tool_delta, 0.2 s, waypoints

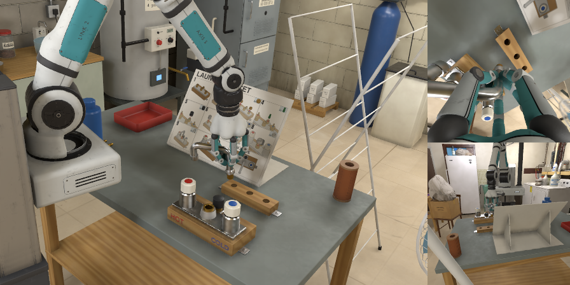R 84 603 1092, 10 99 5, 76 -4 -65, 12, tips 0 -14 146, 13 -4 146, 8 10 146, -9 12 146, -14 -5 147. Base. Camera 1609, 3 45 89, 100 -6 0

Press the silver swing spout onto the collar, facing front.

R479509487498500482499t500522486i470510476m481474476r518475477l533512474 B500500500
